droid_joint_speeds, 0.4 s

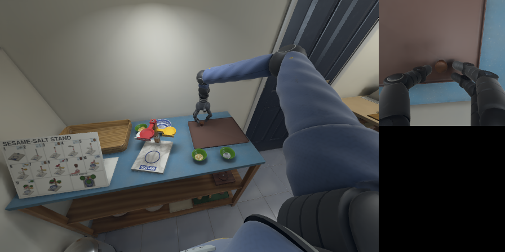R joints 105 43 -125 81 -68 14 58, 871 -440 65, 0 -1 -100, 35 94 -1, 45, tips 0 -35 176, 15 33 178, -15 33 178. Torso joints 726. Base. Head -22 40. Camera 137 -39 702, 71 -28 -65, -37 -93 0

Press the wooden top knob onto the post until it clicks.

[-0.08, 0.00, 0.01, -0.02, 0.06, -0.05, 0.00, 0.70, 0.000, 0.000, 0.000, 0.000, 0.000, 0.000, 0.000, 0.000, 0.000, 0.000, 0.000, 0.000, 0.000, 0.00, 0.00]
